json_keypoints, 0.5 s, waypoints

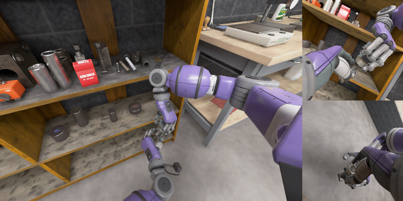R 453 -281 625, 14 30 -94, -98 -7 -17, 32, tips 15 14 124, 15 79 125, 6 43 74, -10 40 66. L 460 -266 585, 48 -81 -33, -86 -37 -35, 12, tips 15 -33 123, 23 -59 125, 6 -59 125, -10 -43 56. Head -36 42. Camera 215 -49 1082, 60 -44 -67, -59 -81 0
{"right": {"points": [436.5, -317.6, 737.8, 478.9, -279.7, 629.0, 427.3, -283.1, 620.3], "thumb": [15.2, 13.7, 124.5], "index": [15.0, 79.1, 125.5], "middle": [6.0, 43.1, 73.8], "ring": [-10.3, 40.2, 65.9]}, "left": {"points": [402.8, -169.0, 624.5, 446.7, -272.3, 579.3, 474.1, -260.7, 590.3], "thumb": [15.0, -32.7, 123.4], "index": [23.1, -59.3, 125.3], "middle": [6.2, -59.4, 125.1], "ring": [-9.8, -43.2, 56.0]}, "head": [-0.632, 0.735]}

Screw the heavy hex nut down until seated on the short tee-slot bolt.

{"right": {"points": [435.7, -317.5, 737.3, 467.4, -301.5, 619.8, 437.4, -259.5, 629.1], "thumb": [15.3, 13.6, 124.4], "index": [15.1, 79.6, 125.5], "middle": [5.8, 43.3, 73.6], "ring": [-10.3, 40.4, 65.2]}, "left": {"points": [402.6, -169.0, 625.1, 451.6, -270.2, 582.0, 468.8, -262.8, 588.9], "thumb": [18.2, -57.3, 113.8], "index": [21.7, -48.5, 121.0], "middle": [5.6, -48.8, 120.4]}}
